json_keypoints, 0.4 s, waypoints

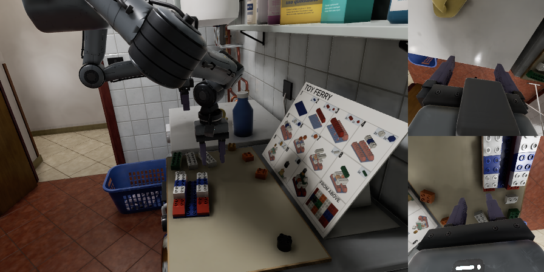R 326 -196 91, 0 1 -100, -100 5 0, 45. L 293 260 137, 0 0 -100, 0 -100 0, 94. Base. Camera 205 -878 474, 13 91 -40, 98 -17 -7
{"right": {"points": [326.1, -197.0, 211.1, 358.1, -198.0, 91.0, 293.1, -194.7, 91.2]}, "left": {"points": [293.4, 259.8, 257.3, 293.5, 203.0, 137.2, 293.5, 317.0, 137.4]}, "base": [0.0, 0.0, 0.000]}

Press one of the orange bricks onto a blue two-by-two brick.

{"right": {"points": [455.1, -106.9, 183.5, 486.8, -103.8, 63.3, 421.9, -109.7, 63.7]}, "left": {"points": [293.5, 259.7, 257.1, 293.5, 202.7, 137.1, 293.5, 316.7, 137.1]}, "base": [0.0, 0.1, 0.000]}
